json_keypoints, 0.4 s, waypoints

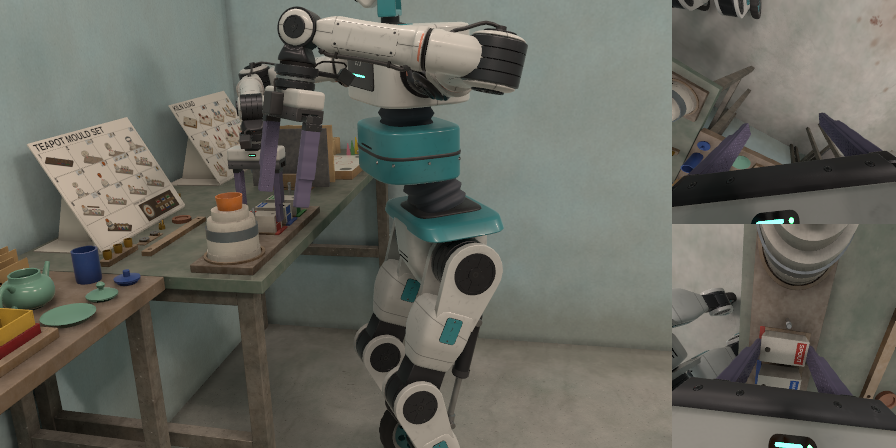R 384 -79 57, 0 -1 -100, 87 -50 0, 80. L 405 421 233, 20 6 -98, -26 97 0, 128. Base. Camera 571 1492 496, -22 -93 -29, -97 24 -6
{"right": {"points": [383.5, -78.8, 177.4, 340.2, -54.7, 57.3, 426.9, -104.3, 57.6]}, "left": {"points": [381.1, 414.7, 350.2, 386.5, 492.9, 233.0, 424.5, 349.9, 232.7]}, "base": [0.0, 0.0, 0.000]}

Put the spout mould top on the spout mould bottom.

{"right": {"points": [383.5, -79.0, 176.7, 335.5, -52.2, 56.5, 431.7, -107.3, 56.9]}, "left": {"points": [381.2, 414.6, 350.1, 386.6, 492.9, 233.0, 424.6, 349.8, 232.7]}, "base": [0.0, 0.1, 0.000]}
